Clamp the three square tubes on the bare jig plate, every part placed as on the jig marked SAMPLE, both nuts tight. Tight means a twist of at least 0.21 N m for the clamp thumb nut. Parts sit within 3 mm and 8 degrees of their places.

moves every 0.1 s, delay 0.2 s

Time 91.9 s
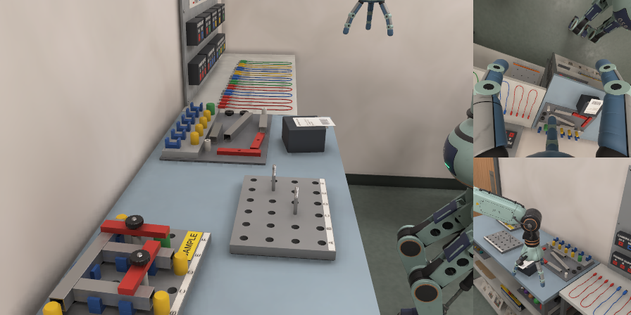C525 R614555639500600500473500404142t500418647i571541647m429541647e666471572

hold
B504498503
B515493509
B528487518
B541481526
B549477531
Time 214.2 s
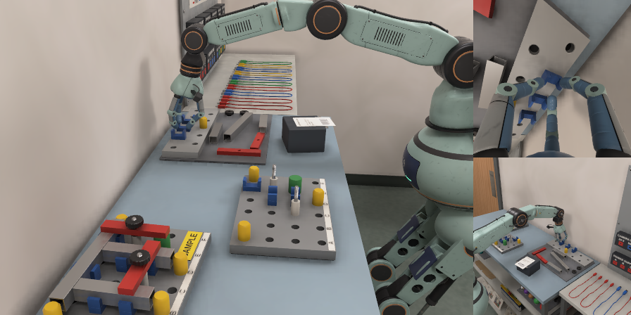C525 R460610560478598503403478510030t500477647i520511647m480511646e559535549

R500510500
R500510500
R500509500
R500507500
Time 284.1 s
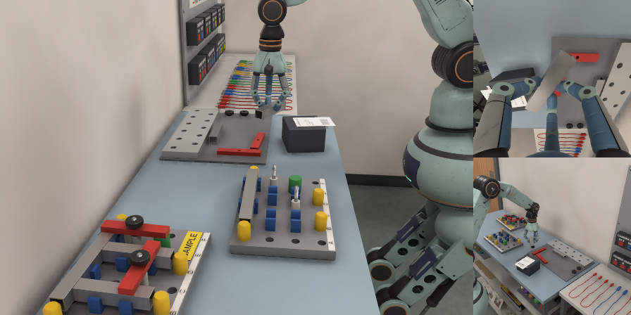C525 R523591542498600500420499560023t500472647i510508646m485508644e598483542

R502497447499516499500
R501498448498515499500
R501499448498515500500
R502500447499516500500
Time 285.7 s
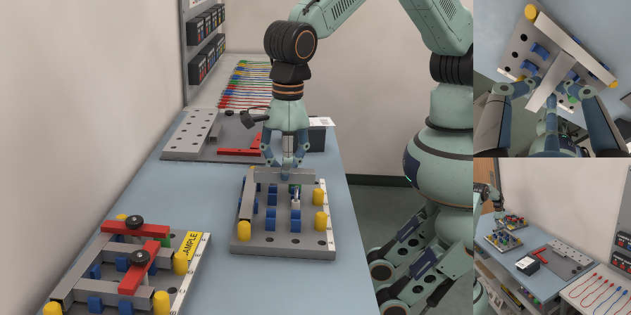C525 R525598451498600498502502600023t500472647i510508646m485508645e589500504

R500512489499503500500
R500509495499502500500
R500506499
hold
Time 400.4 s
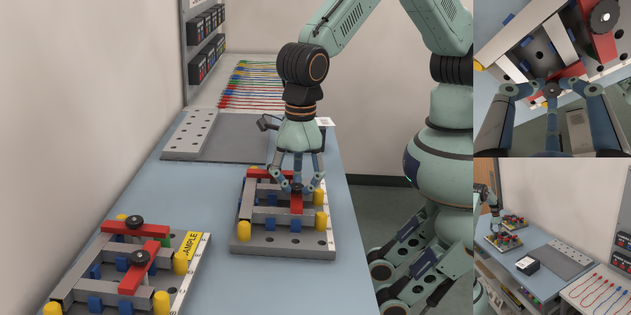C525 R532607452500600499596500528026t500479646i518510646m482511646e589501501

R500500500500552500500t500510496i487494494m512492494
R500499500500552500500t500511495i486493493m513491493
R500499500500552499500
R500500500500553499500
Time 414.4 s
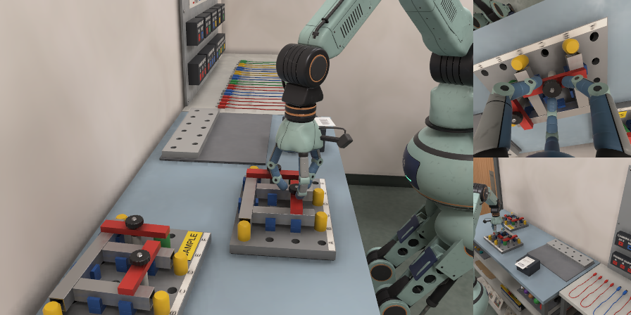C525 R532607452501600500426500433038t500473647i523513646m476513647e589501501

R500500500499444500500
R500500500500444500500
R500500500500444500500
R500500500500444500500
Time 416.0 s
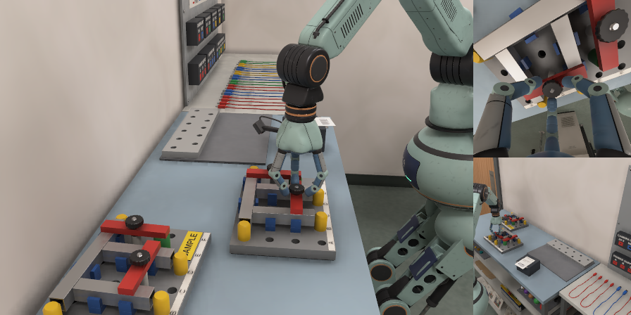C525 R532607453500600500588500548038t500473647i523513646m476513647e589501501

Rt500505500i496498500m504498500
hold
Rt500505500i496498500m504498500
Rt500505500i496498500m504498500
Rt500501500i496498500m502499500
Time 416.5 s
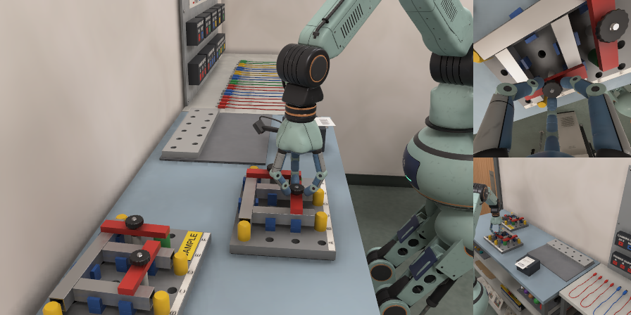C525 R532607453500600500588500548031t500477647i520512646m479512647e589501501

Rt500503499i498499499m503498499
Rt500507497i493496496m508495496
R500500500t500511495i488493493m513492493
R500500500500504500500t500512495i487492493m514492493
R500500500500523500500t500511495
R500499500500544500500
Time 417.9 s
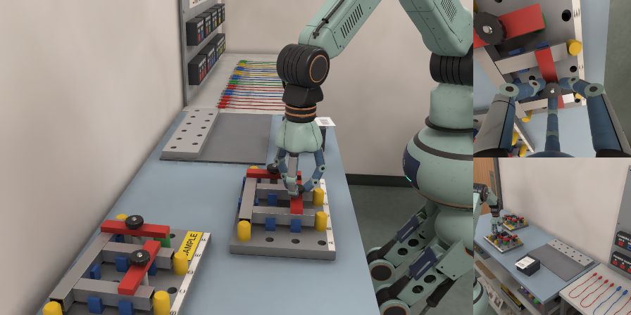C525 R532607453500600500555500417026t500480646i519510646m482512646e589501501

R500499500500556499500
R500500500501555500500
R500500500501555500500
R500499500500555500500
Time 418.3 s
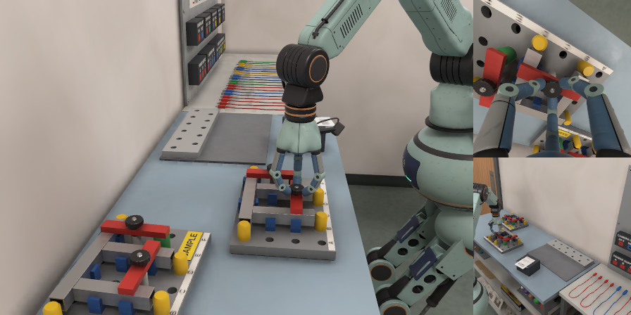C525 R532608453500600499475500403026t500479646i519510646m482511646e589501501

R500499500500557500500
R499500500500556500500
R499500500500555499500
R500499500500555499500
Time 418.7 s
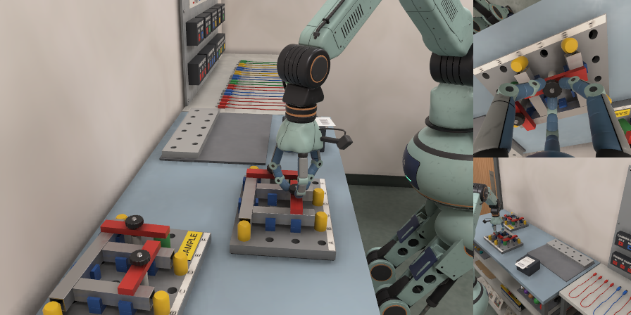C525 R532608452500600500411500454026t500479646i519510646m482511646e589501501

R500499500500555500500
R500500500501556500500
R500500500501556500500
R500499500500555500500
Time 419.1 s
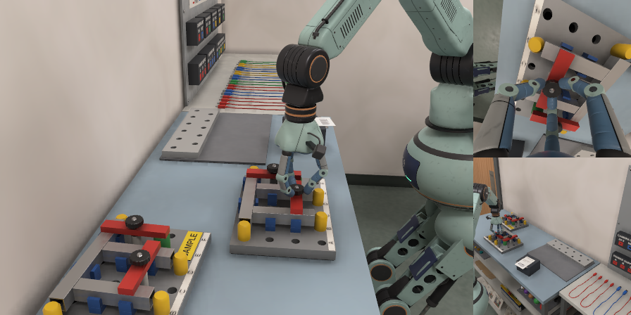C525 R532608452500600499406500534026t500479646i518510646m482511646e589501501

R500499501500556500500
R500500501500557500500
R500500500500555500500
R500499500500555499500
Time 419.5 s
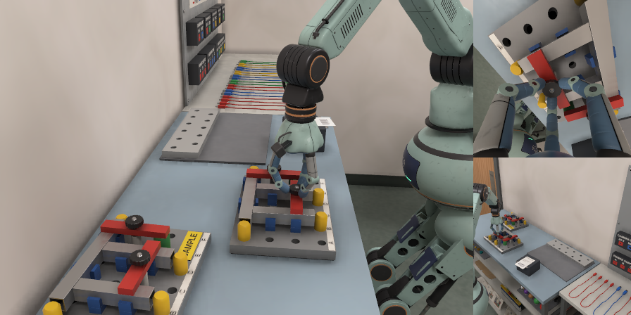C525 R532608452500600500463500593026t500479646i518510646m482511646e589501501

R500499500500555499500
R500500500501551500500
R500500500501532500500
R500499500500512500500
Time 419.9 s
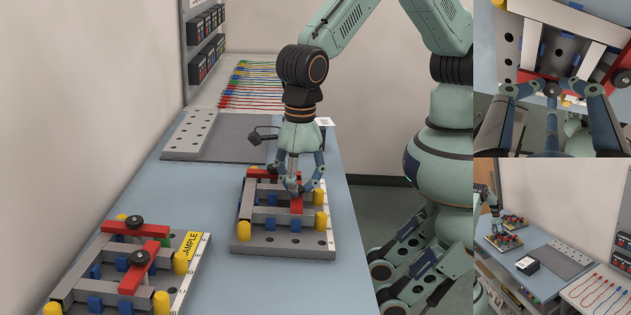C525 R532608452501600499543500590026t500479646i518510646m482511646e589501501

hold
Ri486495494m511490494
hold
hold
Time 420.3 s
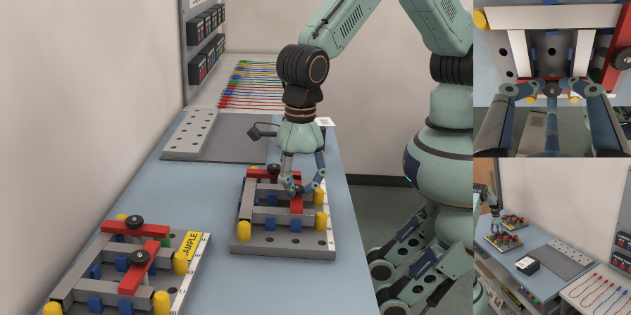C525 R532608452500600499560500580026t500479646i518510646m482511646e589501501

hold
R500499500
Ri487493494m512491493
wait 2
Rt500505498i494497497m507496497
Rt500501500i499500500m500500501
Rt500498500i502501500m498501500
Rt500496500i503502500m497501500
Rt500496499i503502499m496502499
Rt500497500
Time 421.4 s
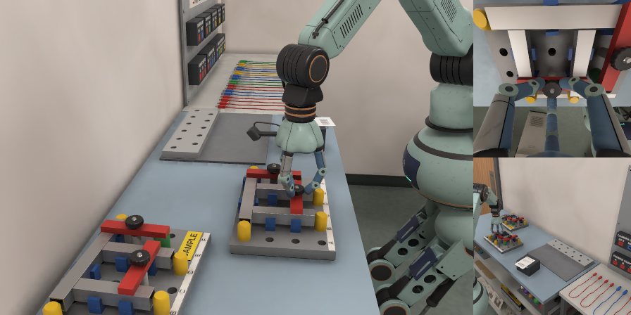C525 R532608452500600499560500580029t500478647i519511646m480511647e589501501

Rt500498500i502501500
Ri502501501
R500500500500487500500t500499500
R500500500500465500500
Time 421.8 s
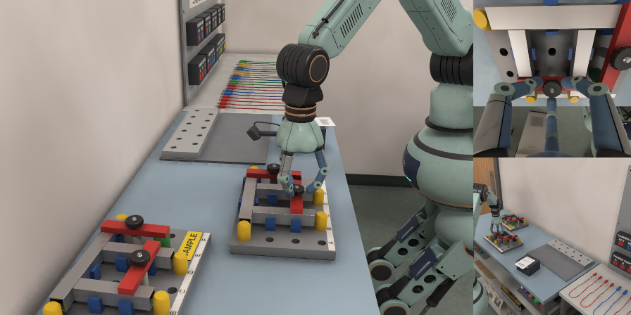C525 R532607452500600499560500580037t500474646i522513646m476513646e589501501

R500500500500450500500
R500500500500446500500
R500500500499445500500
R500500500499445500500
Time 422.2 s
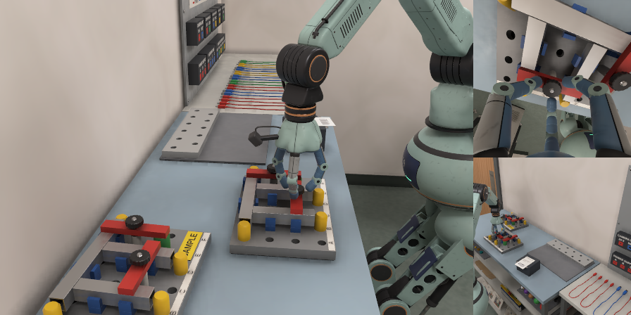C525 R532607452500600500519500598039t500473646i523514647m476513646e589501501

R500500501499444501500
R500500500499444501500
R500500500500444500500
R500500500500445500500
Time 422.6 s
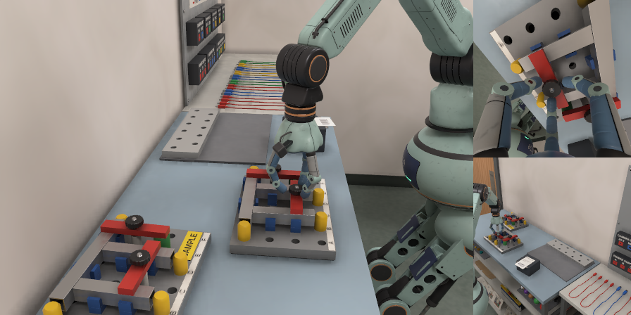C525 R532607453500600499441501581039t500473646i523514647m476513646e589501501

R500500500500445500500
R500500500500444500500
R500500500499444500500
R500500500499444500500
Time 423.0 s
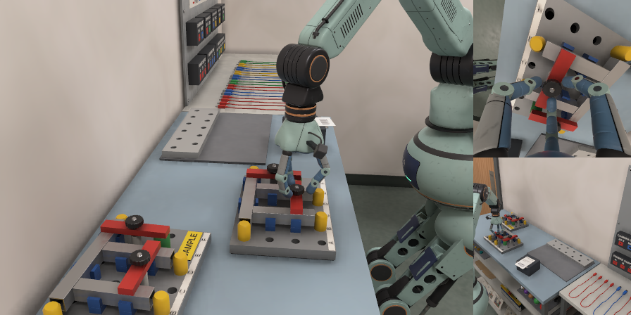C525 R532607453500600500401500511039t500473646i523514647m476513646e589501501

R500500500500445500500
R500500500500444501500
R500500500499445501500
R500500500500445500500
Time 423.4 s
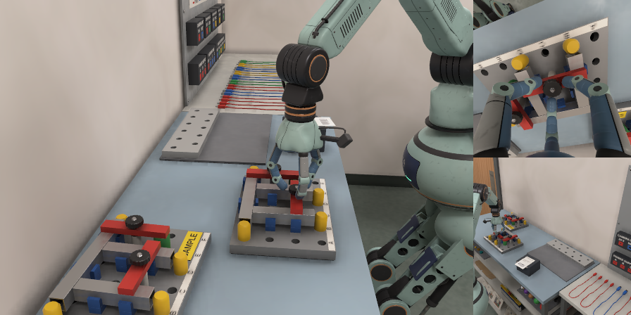C525 R532607453501600500426500433039t500473646i523514647m476513646e589501501

R500500500500445500500
R500500500500444500500
R500500500500445500500
R500500500499445500500
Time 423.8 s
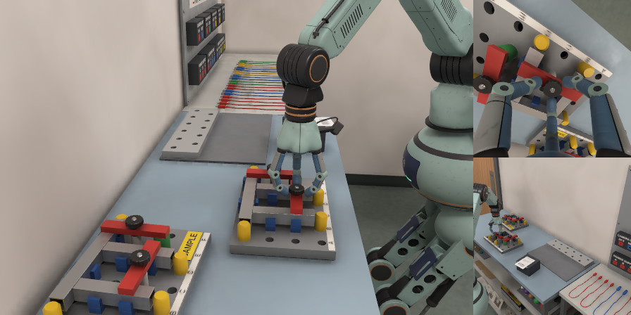C525 R532607453500600500500500400039t500473646i523514647m476513646e589501501

R500500500499446500500
R500500500500444501500
R500500500500444501500
R500500500499445500500
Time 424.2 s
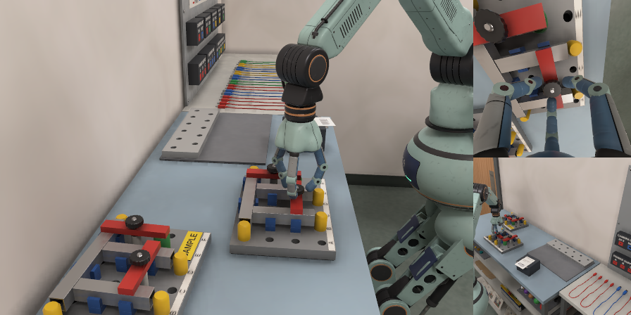C525 R532607453501600499573499432039t500473646i523514647m476513646e589501501

R500500500499457500500
R500500500500479500500
hold
hold
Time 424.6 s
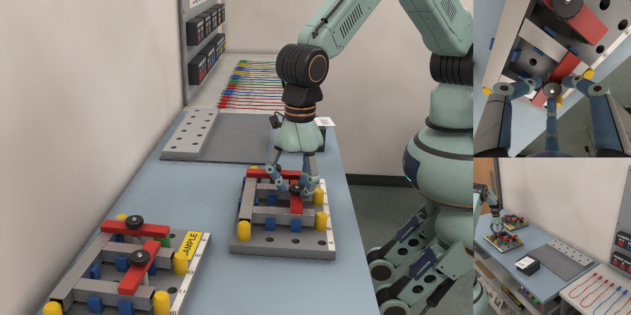C525 R532607453501600499600499502039t500473646i523514647m476513646e589501501

hold
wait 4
Rt500505500i496497500m504499500
R500501500
Rt500505500i496497500m504498500
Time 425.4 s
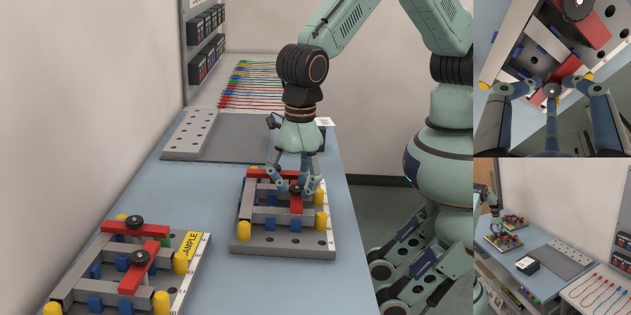C525 R532607453501600500600499507038t500473646i523514647m476513646e589501501

Rt500505500i495497500m504498500
Rt500499500i499500500m504498500
Rt500504498i494497497m505497498
R500500500t500514493i482490490m517490491
Rt500524488i472484481m526484482
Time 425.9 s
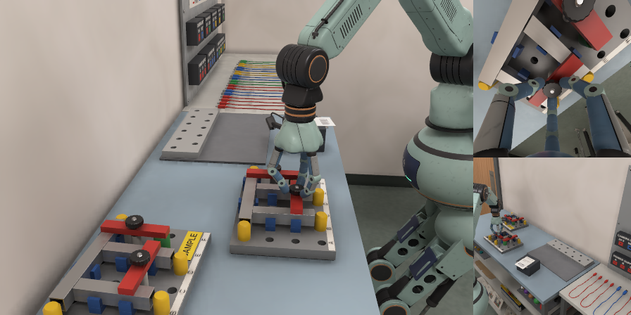C525 R532608453501600500600499507030t500477647i520511647m480512647e589501501

R500500500500511500500t500525487i470483479m529483480
R500499500500532500500
R500499500500547500500
R500499500501552500500
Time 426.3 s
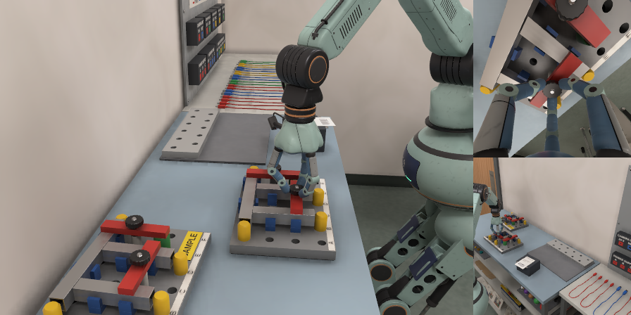C525 R532608453501600500600499494025t500480646i517510646m482511646e589501501

R500499500501552500500
R500499500500552500500
R500499500500552500500
R500499500500553499500
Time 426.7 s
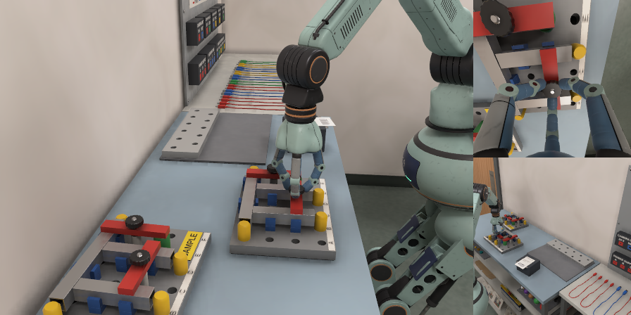C525 R532608453500600500567500426025t500480646i517510646m482511646e589501501

R500499500500552499500
R499499500500552500500
R499499500501552500500
R499499500501552500500
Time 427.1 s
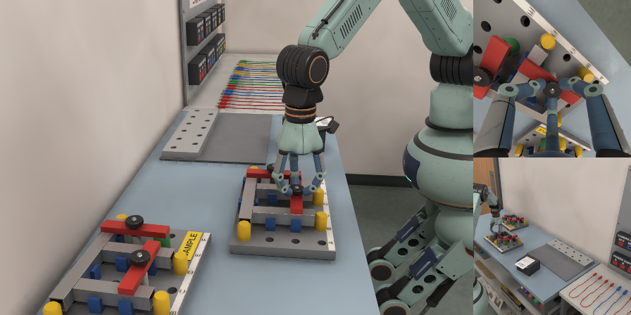C525 R532608453501600499495499400025t500480646i518510646m482511645e589501501

R499499500500552500500
R500499500500552500500
R499499500500552500500
R499499500500553500500
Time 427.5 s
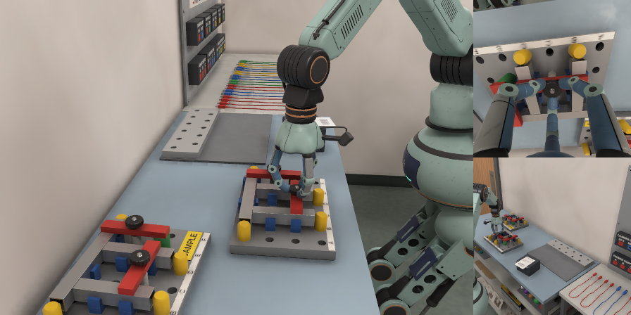C525 R532608453500600500426500433025t500480646i518510646m482511645e589501501

R499499501500553500500
R499499500500552500500
R499499500500551500500
R499499500500553500500m526481481
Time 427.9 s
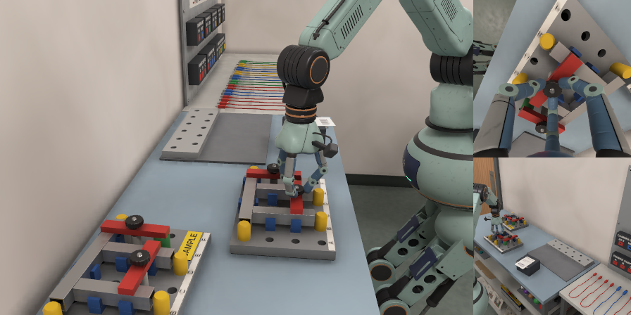C525 R532608453500600500400500506025t500480646i519509646m483511645e589501501

R499499501500553500500i468489480m523477481
R499499501500553500500i466493480m522476481
R499499500500553500500
R499499500500553500500i465495480m520474482
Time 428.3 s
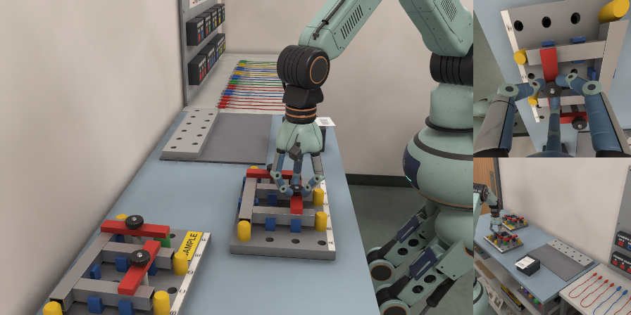C525 R532608453500600500433501574025t500480646i521503645m486515645e589501501

R499499501500542500500
R499499501500520500500i464496480m518471481
Ri464498480m518470481
Rt501524487i467501482m519468480
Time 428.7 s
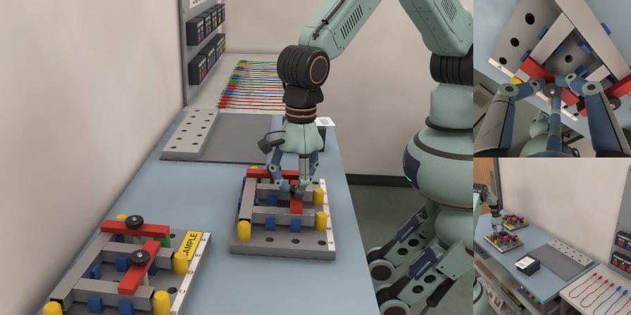C525 R531608452500600499492501600024t500480646i519502645m486516645e589501501

hold
R502499501501511500500t501524486i467502482m519467479
R502499501501531499500t501524486i467503482m518466479
R502499501500534499500t501524486i467504483m517465479
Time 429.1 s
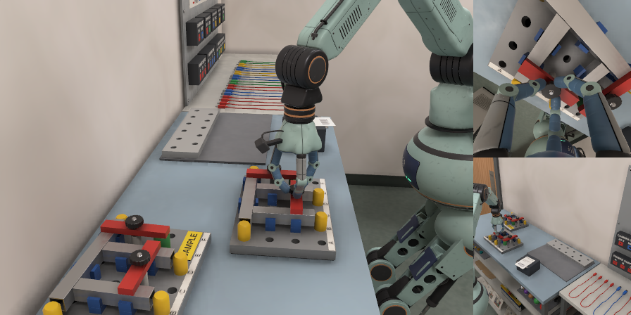C525 R531608452500600499495501600024t500480646i517502645m485516645e588501501

R502499500500519500500t501524486i467505483m517463478
Rt501524486i467507484
Rt501524486i467508484
Rt501524486
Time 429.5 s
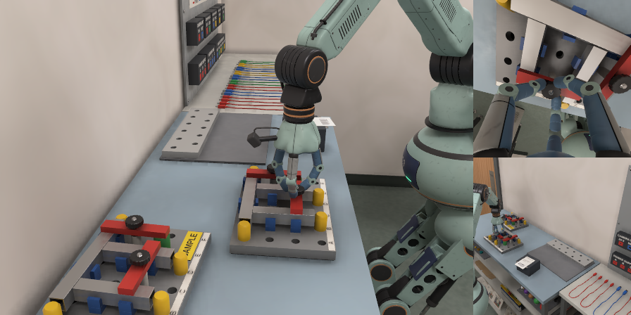C525 R531608453500600499529501596023t500480645i517502644m486517645e588501501

Rt501513494i482502492m511479490
R503499500t500499500i500499500m501500500
Rt500498500i502501500m498501500
Rt500497500i502502500m496501500
Rm496500500
hold
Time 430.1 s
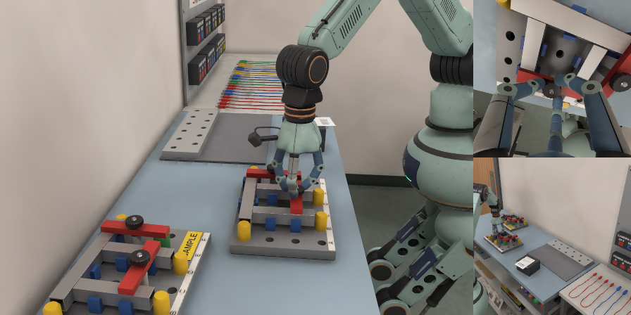C525 R531608452500600499530501595029t500478646i521501645m486519645e589501501

R500498500i498502500m500499500
R500495500
R501490501i498502499
R503484502i498501499
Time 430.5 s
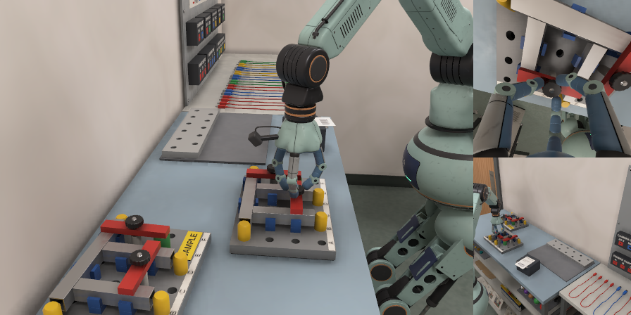C525 R532608452500600499530500595031t500476646i522503645m483519645e589501501

R506478504i501503500m499499501
R509472506t500499500i502505501m497497501
R513467509501500500500t500498501i503506502m496496501
R516461511i502505502m496497501
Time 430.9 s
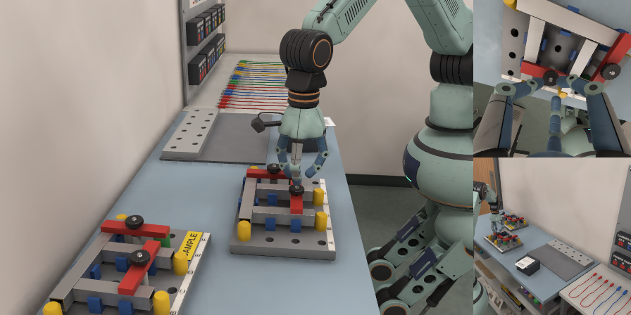C525 R533599454500600499530501595030t500476646i520506645m483518646e591497503

R516462511i501504501m497498500
R515466510501500500500m498499500
R513473509
R510479507
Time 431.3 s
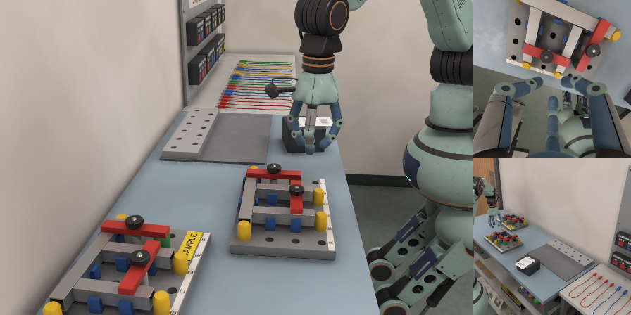C525 R540583458499600500530500595035t500474647i522512646m479514646e600488510

R506486504
R503493502
R502497501
R501500500
